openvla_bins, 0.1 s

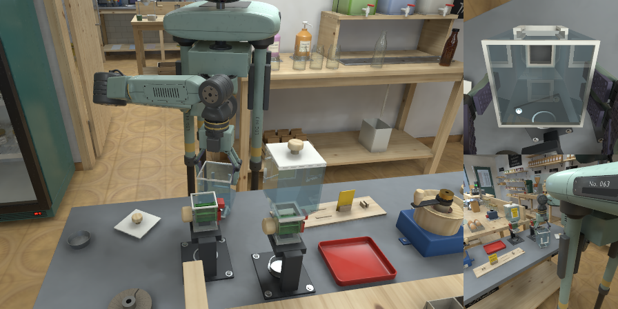R -40 59 926, -1 87 49, 98 10 -16, 91. Base. Camera 637, 1 -87 -49

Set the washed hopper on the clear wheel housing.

127 117 119 128 125 126 176 128 128 128
